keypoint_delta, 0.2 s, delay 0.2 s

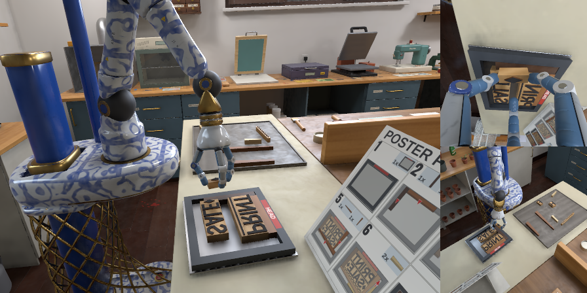R -21 370 651, 7 97 -24, 97 -12 -22, 54, tips 0 -36 146, 31 18 146, -28 16 146. Base. Camera 452, -2 39 92, 100 4 0

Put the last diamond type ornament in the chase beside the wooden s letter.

R504499385511497497479501496t500503499i498497499m500500500
